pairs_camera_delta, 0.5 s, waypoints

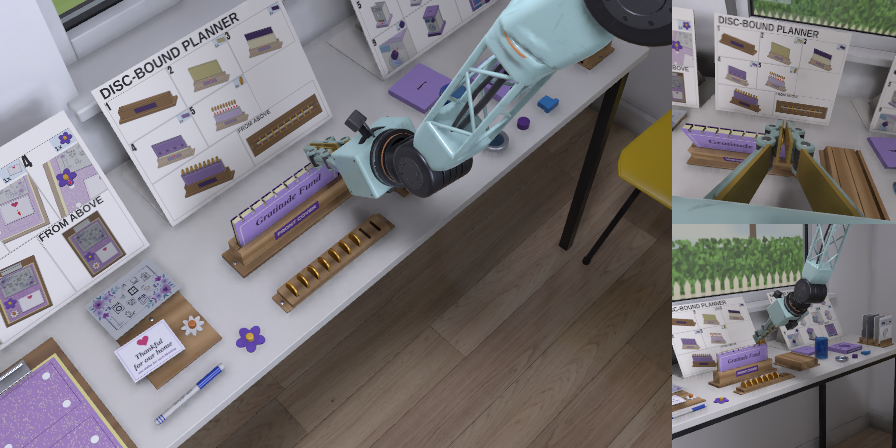R -33 -131 1384, -51 -12 85, 74 -57 36, 4. Camera 1186, -6 -59 -80

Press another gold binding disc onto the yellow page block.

position x=+1 y=+5 z=+7 rotation rx=+0.1 ry=-0.1 rz=+0.1 grip=-4
